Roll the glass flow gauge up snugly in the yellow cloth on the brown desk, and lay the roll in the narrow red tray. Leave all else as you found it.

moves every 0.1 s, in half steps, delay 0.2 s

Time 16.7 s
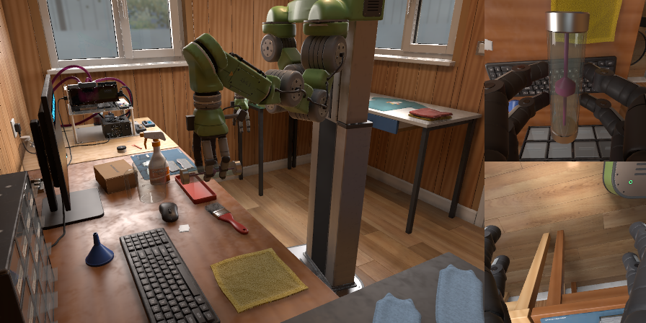C520 R495620693500600500529500404126t518426647i518574647m482574647r482426647e537576634 L483576436500600500540500409030t518523646i518477646m482477646r482523646e526538495

hold
hold
hold
hold
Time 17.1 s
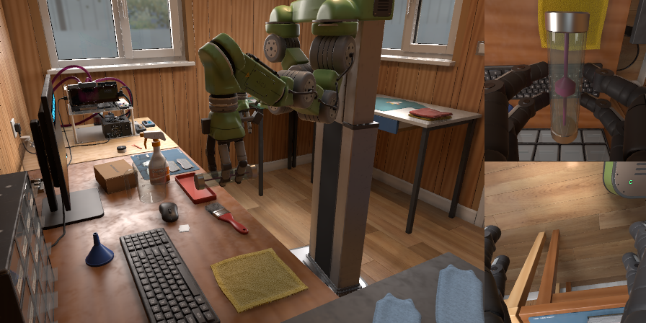C520 R496620688500600500531500405126t518426647i518574647m482574647r482426647e540576629 L490576431500600500542500409030t518523646i518477646m482477646r482523646e534538489

hold
hold
hold
hold
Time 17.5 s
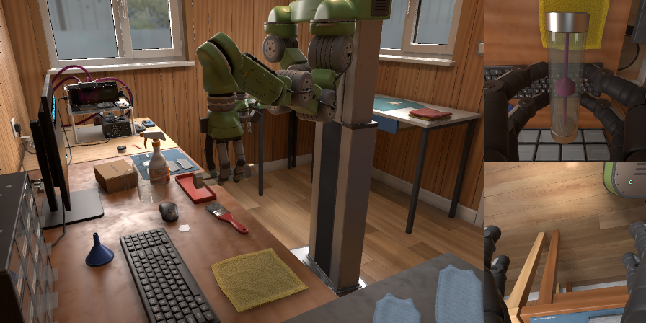C520 R495620689500600500531500405126t518426647i518574647m482574647r482426647e540576629 L489576431500600500542500409030t518523646i518477646m482477646r482523646e533538489

hold
L516526510
L531556517
L544580521e534560533
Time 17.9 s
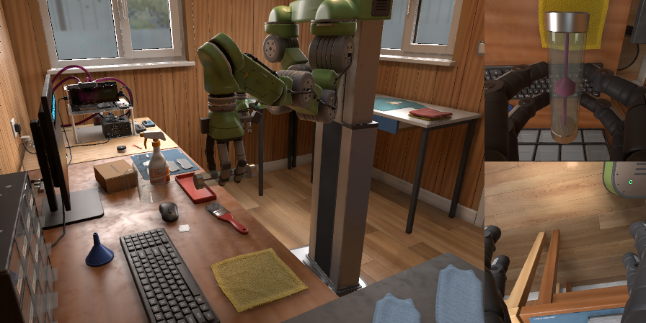C520 R495620689500600500531500405126t518426647i518574647m482574647r482426647e540576629 L490577431500600500542500409030t518523646i518477646m482477646r482523646e533538489

L548588523
L548594525
L548594525
L548596525
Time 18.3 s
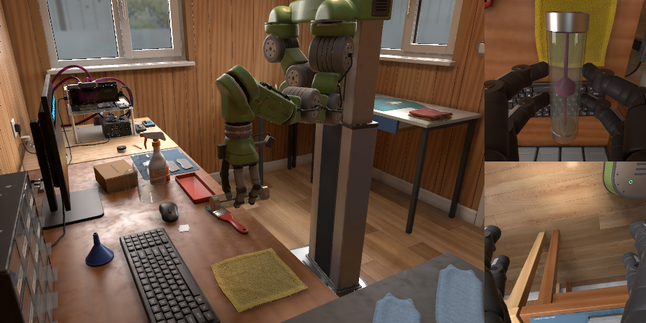C520 R496620689500600500531500405126t518426647i518574647m482574647r482426647e540576629 L499594436500600500542500409030t518523646i518477646m482477646r482523646e540551495

L548596525
L548594525
L544584523
L529552516
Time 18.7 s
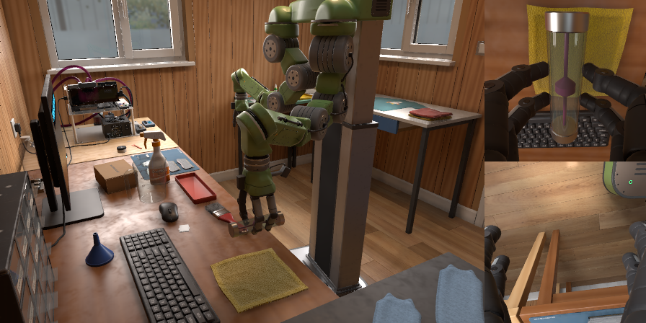C520 R495620689500600500531500405126t518426647i518574647m482574647r482426647e540576629 L509615440500600500542500409030t518523646i518477646m482477646r482523646e548566503

L511518504
Lt500488495i500517494m500516495
hold
L498500500
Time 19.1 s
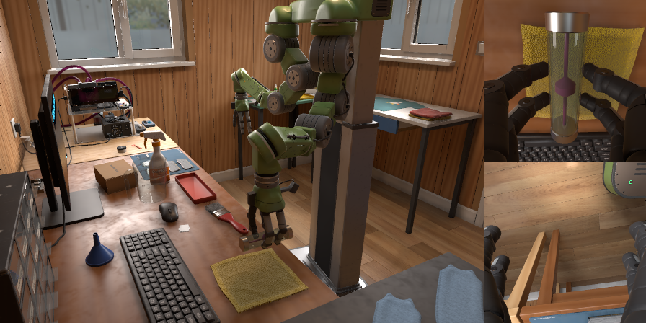C520 R496620689500600500531500405126t518426647i518574647m482574647r482426647e540576629 L513625443500600500542500409030t518523646i518477646m482477646r482523646e552574508

L482520491
L467542481500502500500
L458558478
L460564480498502502500
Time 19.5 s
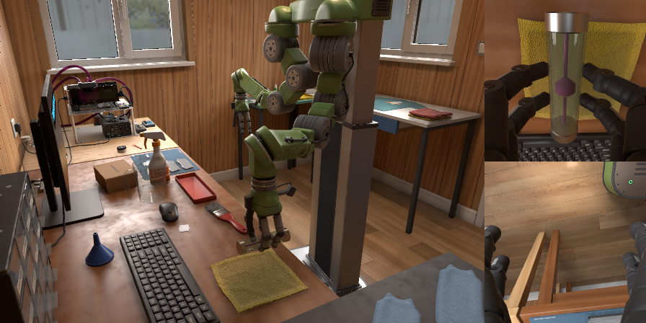C520 R496620689500600500531500405126t518426647i518574647m482574647r482426647e540576629 L511628441501600500542500409030t518523645i518477646m482477646r482523646e551574507

L476558488
L491542495t500491497i500513496m500512496r500487496
L500520500t500497499i500504499m500504499r500495499
Lt500501500i500499500m500499500r500501500
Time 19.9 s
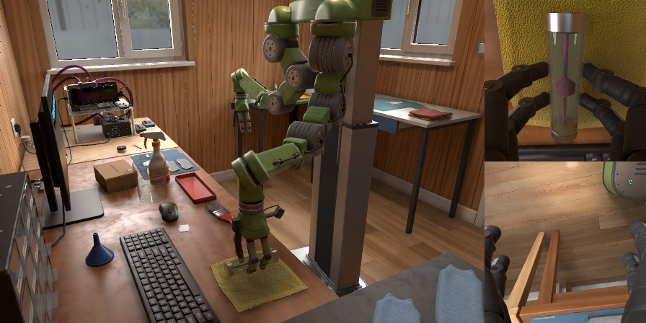C520 R495620689500600500531500405126t518426647i518574647m482574647r482426647e540576629 L504641438500600500541500409030t518523645i518477646m482477646r482523646e546577502

L502496502t500501500i500499500m500499500
Lt500502500i500499500m500499500r500502500
Lt500502500i500498500m500498500r500502500
Lt500506500i500494500m500494500r500507500
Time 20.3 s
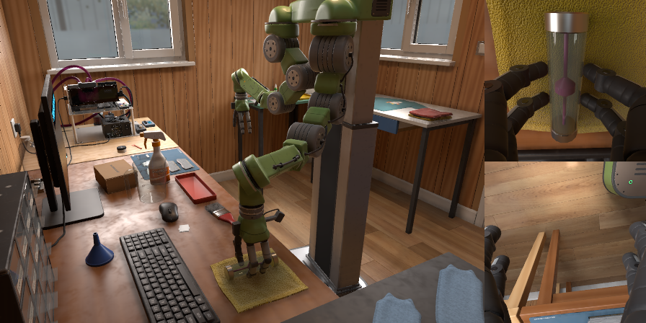C520 R496620689500600500531500405126t518426647i518574647m482574647r482426647e540576629 L504642438500600500541500409034t518525646i518475646m482475646r482525646e546579502

Lt500507500i500493500m500493500r500507500
L502492502t500505501
L502484502t500503501
Re500502500 L502472502e500482498
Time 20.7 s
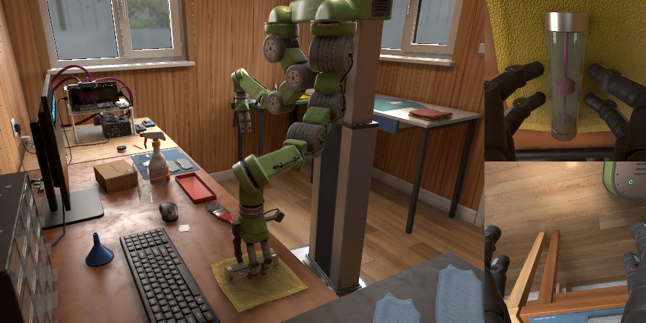C520 R495620689500600500531500405126t518426647i518574647m482574647r482426647e540576629 L504642438500600500541500409046t518531646i518469646m482469646r482531646e546579502

L502466500t500498500i500502500m500502500r500498500
L508462487t500492500i500508500m500508500r500492500
L516468471t500499500i500502500m500502500r500498500
L523482452t500494499i500508499m500508499r500492499
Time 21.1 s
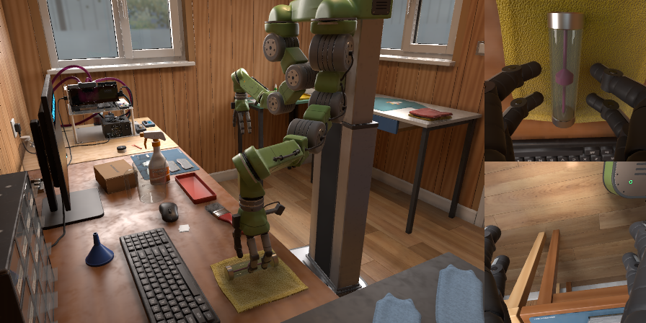C520 R496620689500600500531500405126t518426647i518574647m482574647r482426647e540576629 L504636437500600500541500409047t518532647i518468646m482468646r482532646e547576502

L529504439t500497500i500502500m500502500r500497500
L533522428t500495500i500504500m500504500r500496500
L533534428t500496501i500503501m500503501r500497501
L526536447t500496499i500506499m500506499r500494499
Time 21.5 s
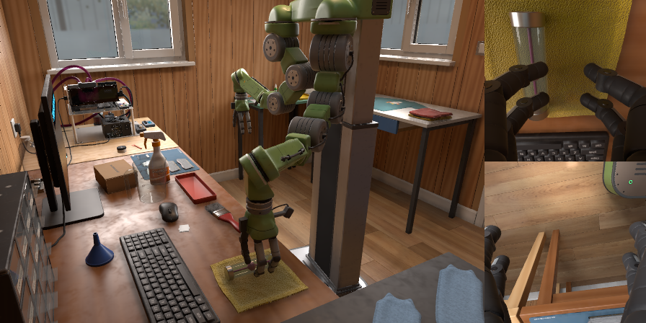C520 R495620689500600500531500405126t518426647i518574647m482574647r482426647e540576629 L509635426500600500541500409035t518525646i518475646m482475646r482525646e546572495

L514530473t500499500i500501500m500501500r500499500
L505516493t500499500i500501500m500501500r500499500
L502504500
hold
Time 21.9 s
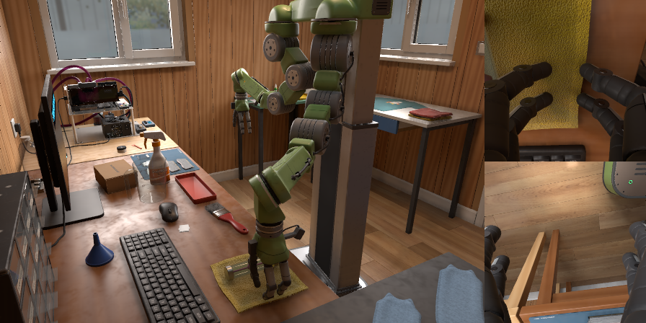C520 R496620689500600500531500405126t518426647i518574647m482574647r482426647e540576629 L513642417500600500541500409027t518522646i518478646m482478646r482521646e546571486

hold
hold
L505504493509500503500
L509508482515500508500
L507508483513500506500
